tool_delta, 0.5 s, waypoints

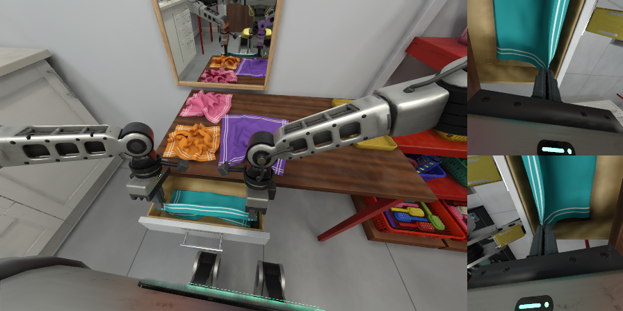R 52 436 156, -3 96 -28, 11 28 95, 2. L -214 437 186, -3 96 -28, -11 -28 -95, 2. Base. Head 8 50. Camera 1159, 0 77 64, 100 0 0

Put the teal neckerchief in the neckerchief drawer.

R500499510500500500498 L500502509500500500498 B500500500 E500500
